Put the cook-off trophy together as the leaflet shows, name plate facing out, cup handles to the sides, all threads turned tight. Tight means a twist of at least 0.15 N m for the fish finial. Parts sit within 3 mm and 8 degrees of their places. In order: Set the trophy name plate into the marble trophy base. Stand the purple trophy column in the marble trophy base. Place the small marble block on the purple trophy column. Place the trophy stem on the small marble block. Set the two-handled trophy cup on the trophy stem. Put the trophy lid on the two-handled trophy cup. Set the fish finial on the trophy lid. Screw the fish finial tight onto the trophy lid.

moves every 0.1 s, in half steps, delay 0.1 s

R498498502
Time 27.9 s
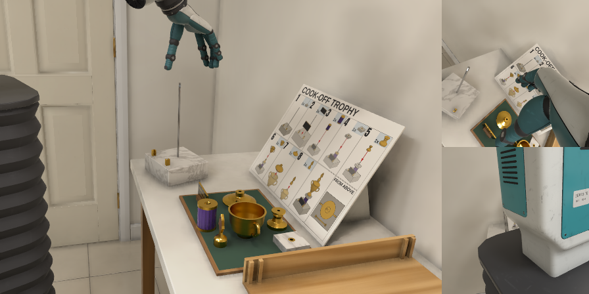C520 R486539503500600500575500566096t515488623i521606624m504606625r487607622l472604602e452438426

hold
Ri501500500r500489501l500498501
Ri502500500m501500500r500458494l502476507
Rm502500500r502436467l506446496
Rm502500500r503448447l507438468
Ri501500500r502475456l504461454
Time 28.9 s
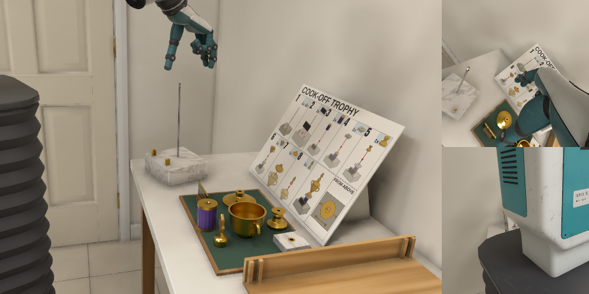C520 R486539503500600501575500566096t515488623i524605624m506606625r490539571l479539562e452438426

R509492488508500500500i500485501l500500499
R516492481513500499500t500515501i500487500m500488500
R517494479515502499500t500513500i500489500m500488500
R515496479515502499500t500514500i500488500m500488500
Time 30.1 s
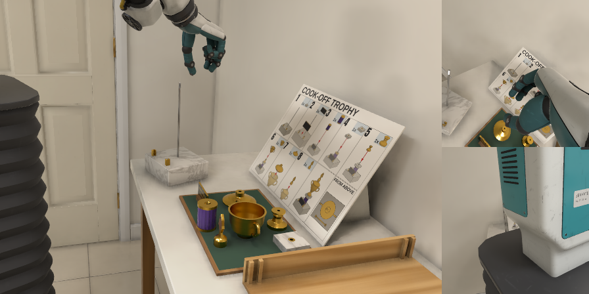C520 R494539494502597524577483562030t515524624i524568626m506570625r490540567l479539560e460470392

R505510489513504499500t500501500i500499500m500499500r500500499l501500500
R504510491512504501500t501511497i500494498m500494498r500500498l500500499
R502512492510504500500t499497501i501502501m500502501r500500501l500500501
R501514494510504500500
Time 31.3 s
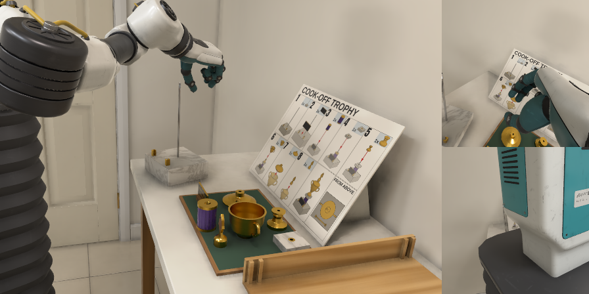C520 R495548489504589546582471550026t515526624i524567626m506567625r490540566l478539560e449523378

R488518510510506502500
R487518513509504504500
R486518515509504504500
R489524512505504503500
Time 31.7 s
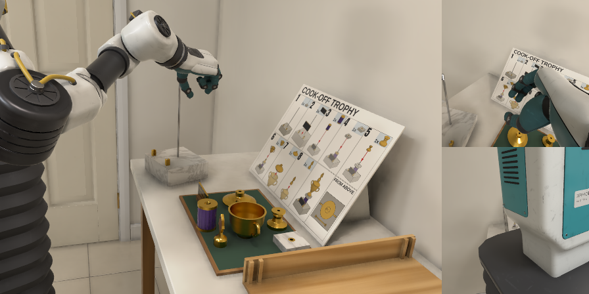C520 R493551490504585552584469545026t515526624i524567626m506567625r490540566l478539560e442541382

R495534503499506504500
R506552491492508507500
R515574477484510509500
R522592466477512509500
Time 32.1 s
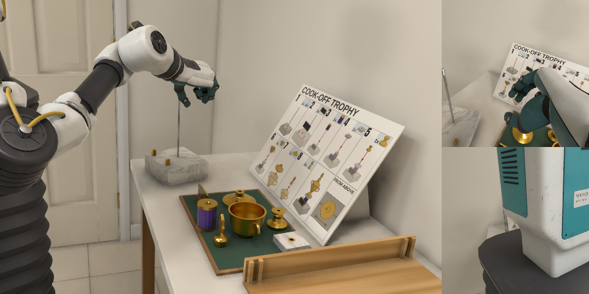C520 R492558491503585552587472541026t515526624i524567626m506567625r490540566l478539560e434554388

R525600462475512511500
R525602462475514511500
R525600462475514511500
R521588468479512510500
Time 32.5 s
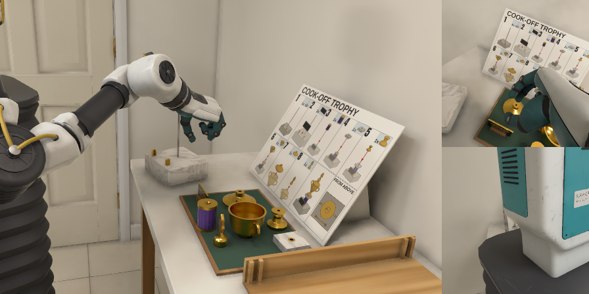C520 R497579482500593538592484537026t515526624i524567626m506567625r490540566l478539560e427562394

R516568475484508509500
R509542486489506506500
R503516495
R500502500
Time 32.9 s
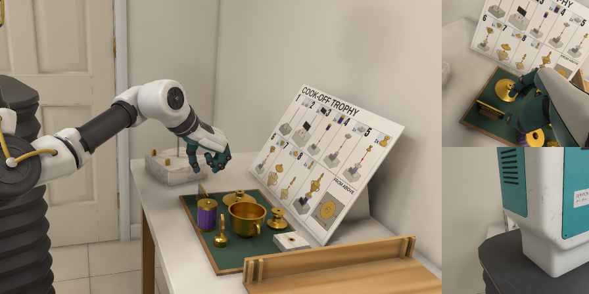C520 R500594476496596527594494532026t515526624i524567626m506567625r490540566l478539560e423567399

hold
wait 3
R499494504
hold
hold
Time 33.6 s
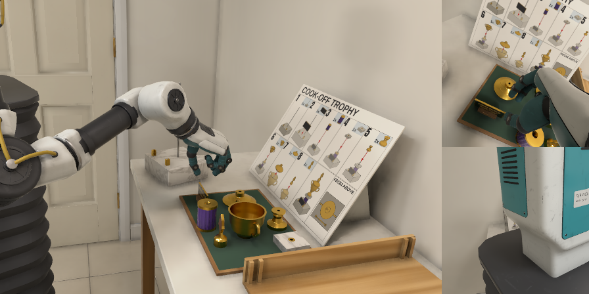C520 R500594476497596526595495532026t515526624i524567626m506567625r490540566l478539560e423568400

hold
R500516508
R501536513
R502554517
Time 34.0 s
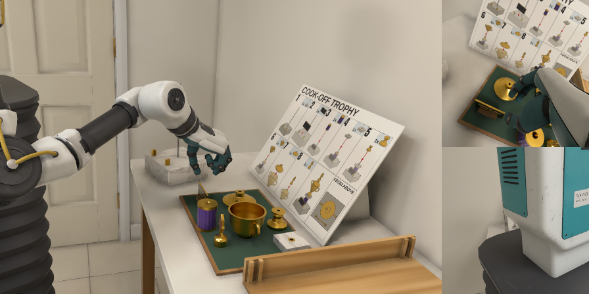C520 R500595476497596526595494532026t515526624i524567626m506567625r490540566l478539560e422568401

R502558519
R500556518
R498550516
R495540511
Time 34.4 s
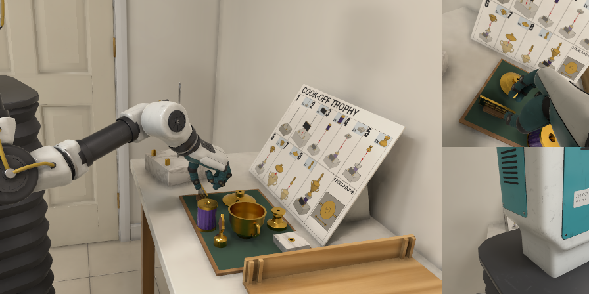C520 R501606480496596526595495532026t515526624i524567626m506567625r490540566l478539560e417574409

R496528509
R499514506
R499504504
hold
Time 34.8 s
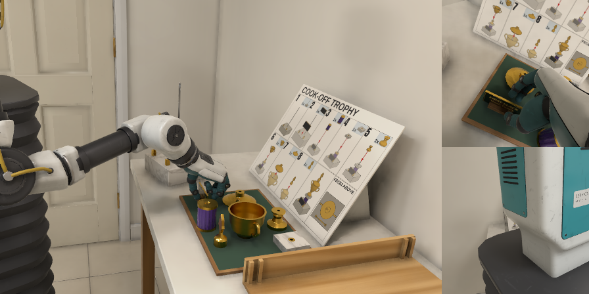C520 R500613481496596526595495532026t515526624i524567626m506567625r490540566l478539560e414576414

hold
Rt500505500i500494500m500495500
hold
Rt500505500i500494500m500495500
Rt500505500i500494500m500495500
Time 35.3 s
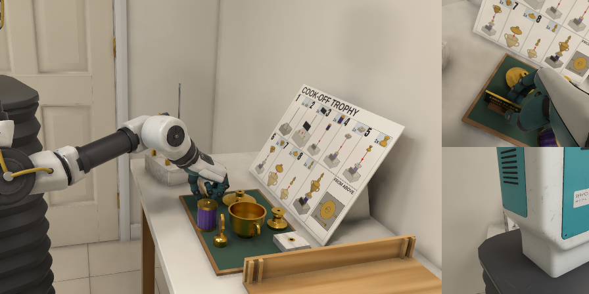C520 R501613481497596526595495532017t515530624i524562626m506563625r490540566l478539560e414576414

Rt500504500i500494500m500495500
Rt500505500i500494500m500495500
Rt500505500i500494500m500495500
Rt500505500i500494500m500495500
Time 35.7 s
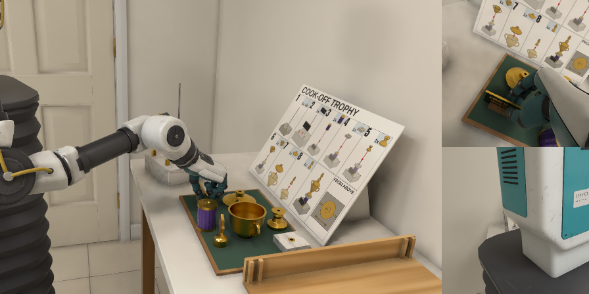C520 R501613481497596526595495532006t515535625i524556626m506557626r490540566l478539560e414576414

Rt500505500m500495500
Rt500503499i499497499m500499499l501500499
Rt501507497i498495498m500498498r500500498l501500498
Rt501512495i498494497m500497497r500500497l501500497
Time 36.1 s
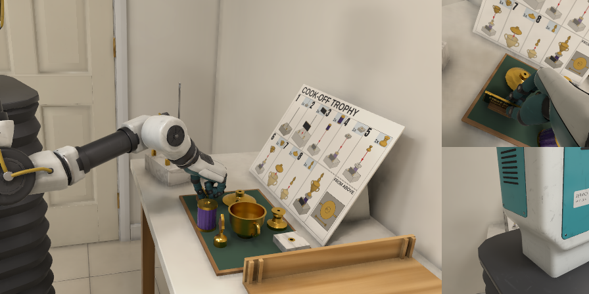C520 R501612481497596526595495532001t515536625i524552626m506553625r490540566l479539560e414576414

R498486502t502513495i499496498r500500497
R498466502i499497498r500500497l501500497
R500442502i499497498r500500497
R500426502i499497498r500500497l501500498
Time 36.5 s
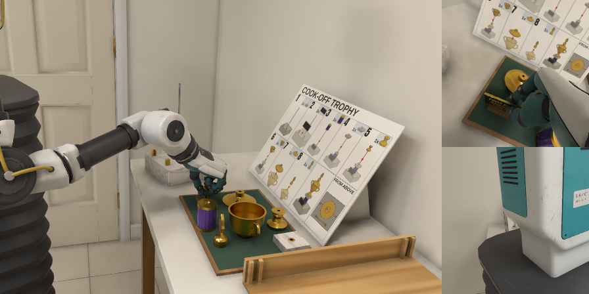C520 R500609481497596526595495532000t515537624i523550626m506553624r490540563l479539556e415576413

R504416509500502500500m500496498r500500497l500500498
R509414523500506500500
R520420539500512502500i500498498r500501497l500500498
R527430553498518502500
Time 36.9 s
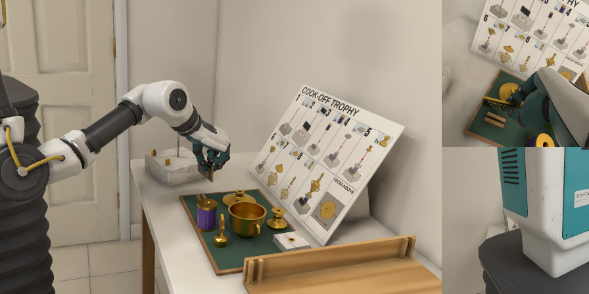C520 R502593484498596527596494529000t514537624i523550626m507553624r490540560l479539554e421574413

R530444558498520500500
R526460551500518500500r500501498l500501499
R517476533500514500500
R507488514
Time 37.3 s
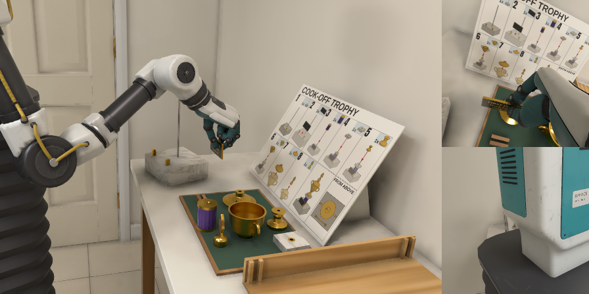C520 R508583494500596526598495517000t514537624i524550625m507553624r490541557l479540552e425576434

Rr499501499l500501499
hold
hold
hold
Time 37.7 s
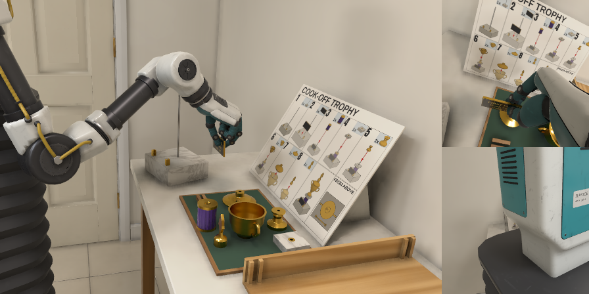C520 R508583495501597526599495515000t514537624i524550625m507553624r490542556l478541551e425576438

hold
B499499501
B497497505
Rt504512497i499499499m499495498r500501500l500501500 B493494510
R498496498 B490491514
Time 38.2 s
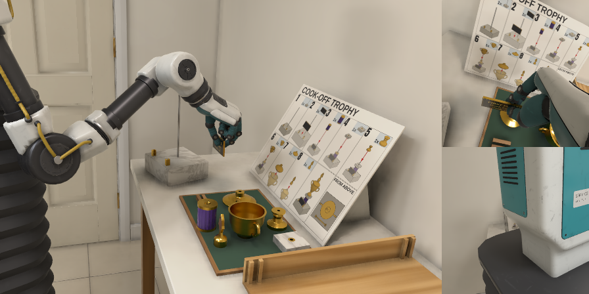C520 R508583495501597526599495516000t514537624i524550625m507553624r490542556l478541551e425576438

B486488519
B483485524
B480482529
B478479533
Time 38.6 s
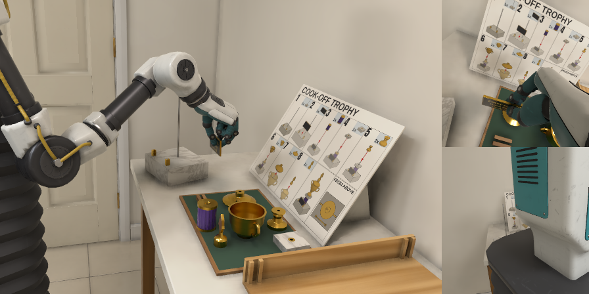C520 R506583495499597526598495521000t515537625i523550626m506553624r490543556l478542551e426576433

B475476537
B473474541
B471472544
B468470546
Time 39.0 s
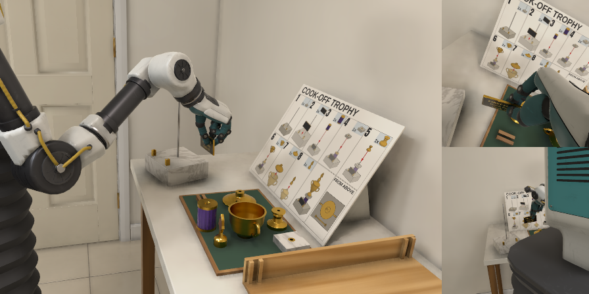C520 R501583496496597526595495532000t515537625i523550626m506553624r490543556l478542551e429576426

B467468548
B466468550
B465466552
B464465554
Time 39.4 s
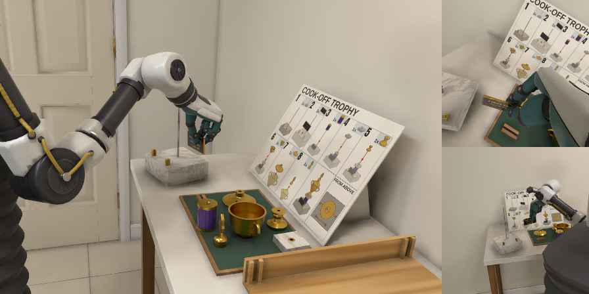C520 R494583496493597525589495546000t515537625i523550626m506553624r490543556l478542551e433576416

B465466553
B464466554
B465466552
B466467550
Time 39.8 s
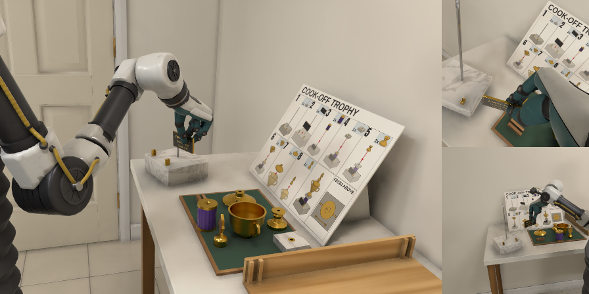C520 R487583495489597524580495560000t515537625i523550626m506553624r490543556l478542551e440576407

B467468549
B468470547
B470471545
B472473542
